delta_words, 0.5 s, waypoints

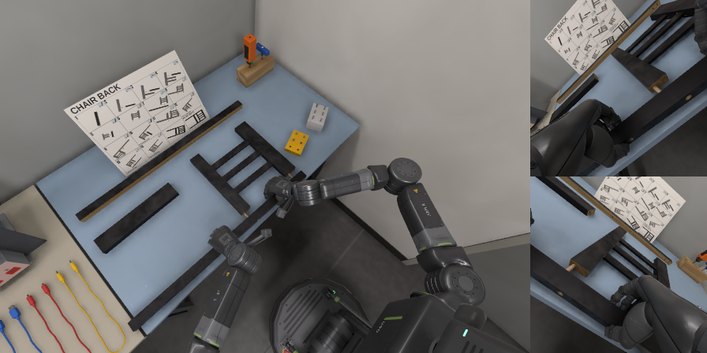R 90 916 343, -4 100 -3, -72 -1 69, 26, tips 15 14 125, 29 55 125, 4 55 124, -11 54 122, -27 53 109. L -73 914 173, -4 100 -1, 66 2 -75, 25, tips 14 -26 124, 21 -66 125, 3 -66 125, -13 -66 122, -29 -63 109. Base. Camera 930, 6 90 43, 100 -7 0

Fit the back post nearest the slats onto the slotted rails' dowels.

R near 2 tipaway 0 close 15t504541487i491483492m500493497r500494497l500499500 L right 0 tipaway 0 close 15t503458481i500523491m501511496r500508497l500501500 B500500500
